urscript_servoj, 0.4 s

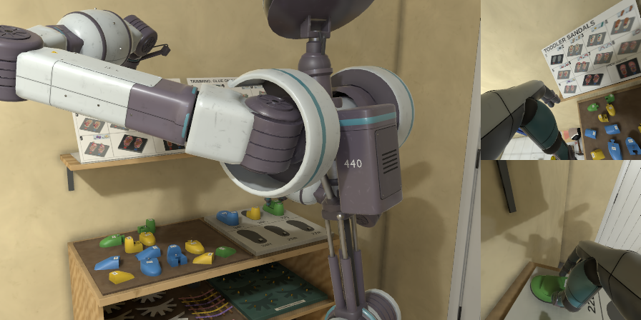R joints 23 40 -2 87 -5 -92 116, 639 -701 70, 40 -19 -90, -38 -93 3, 21, tips 22 28 153, 23 84 155, 9 56 78. L joints 118 41 -89 113 73 -86 73, 648 67 520, 0 0 -100, -100 0 0, 119, tips 22 14 152, 30 -130 154, 6 -130 154. Torso joints 558. Camera -486 877 688, 63 -75 -22, -77 -64 0
servoj([0.4075, 0.7053, -0.0394, 1.5209, -0.0812, -1.6018, 2.0195]) # right
rq_move(209) # right
set_thumb([0.022, 0.028, 0.153]) # right
set_index([0.023, 0.084, 0.155]) # right
set_middle([0.009, 0.056, 0.078]) # right
servoj([2.0675, 0.7138, -1.5455, 1.9756, 1.2824, -1.4994, 1.2696]) # left
rq_move(0) # left
set_thumb([0.022, 0.014, 0.152]) # left
set_index([0.030, -0.130, 0.154]) # left
set_middle([0.006, -0.130, 0.154]) # left
set_torso([0.558])

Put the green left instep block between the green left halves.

servoj([0.4044, 0.7008, -0.0403, 1.5157, -0.0856, -1.5944, 2.0236]) # right
rq_move(242) # right
set_thumb([0.024, 0.046, 0.150]) # right
set_index([0.025, 0.068, 0.150]) # right
